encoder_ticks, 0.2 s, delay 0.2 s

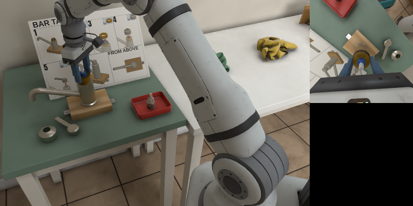R joints 33 40 80 0 60 -26, 589 -337 150, 0 0 -100, 11 99 0, 49. Torso joints 495. Base. Camera 162 355 687, 18 -74 -65, -97 -24 0
2418,2505,2956,2049,2730,1749,49,495,0,0,2048

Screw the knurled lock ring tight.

2418,2504,2959,2048,2728,2320,36,495,0,0,2048
